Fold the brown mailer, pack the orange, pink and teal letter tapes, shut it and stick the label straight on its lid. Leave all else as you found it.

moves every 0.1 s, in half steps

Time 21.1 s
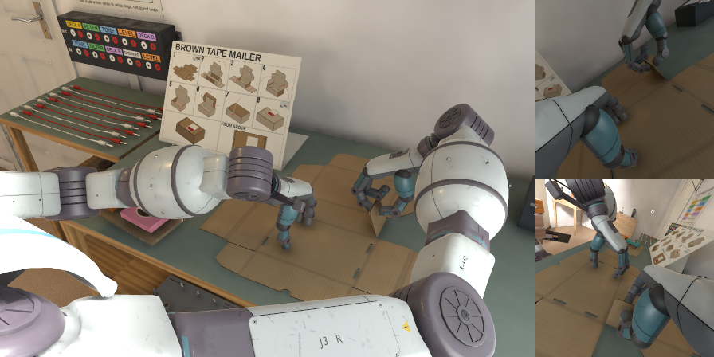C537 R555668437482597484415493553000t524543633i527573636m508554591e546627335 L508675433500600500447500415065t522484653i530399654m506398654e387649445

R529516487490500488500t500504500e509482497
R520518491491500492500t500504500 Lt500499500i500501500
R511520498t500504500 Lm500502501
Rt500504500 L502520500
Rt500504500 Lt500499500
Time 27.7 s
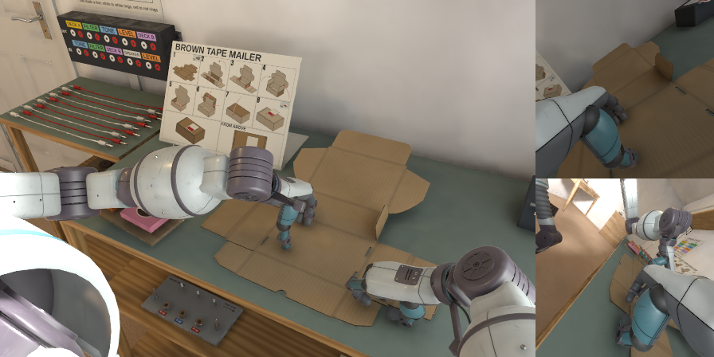C537 R545679382492595529418477552014t523534632i526584635m509554592e548620249 L508675433500600500447500415065t522485653i530399654m506399655e387649445

Rt501498502
Rt501497502 Lt500498500i500500501
Rt502497503
R493514505
R484512507t502496503 Li500501500
R480512509501502504500t502497503
R478512508
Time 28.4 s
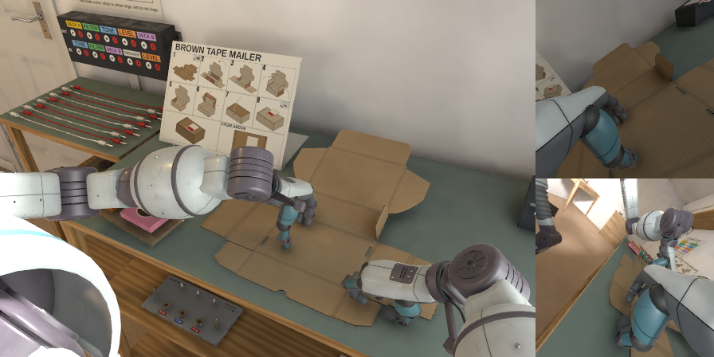C537 R543679383492595529418478553016t523532633i526584635m509554592e548620249 L508675433500600500447500415066t522485653i530399655m506399655e387649445

R476512508502502502500 Lt500497500
R479510506t503498502
R485510505502502502500
hold
R491514504t504501500 Lm500500501
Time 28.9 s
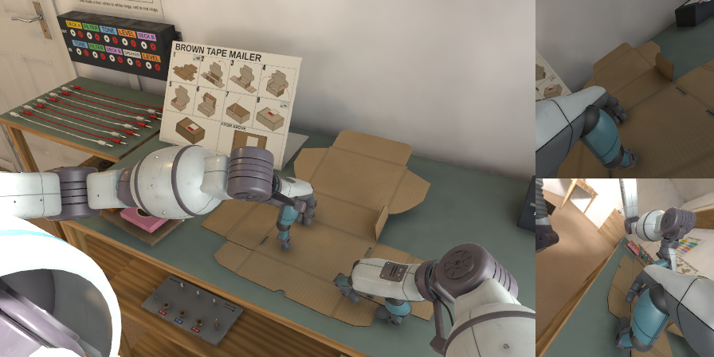C537 R539678383493595529419478554019t523530635i526584635m509554592e548619248 L508675433500600500447500415065t521485653i530399655m506399655e387649445

Rt504502500 Lm499500500
Lt502497500i501501499m499500500
R495508505505500507500t504503500 Lm500500501
R495500503508500512500t504504499 Lm500500501
R495494503508500514500t503505499 Lt503497500
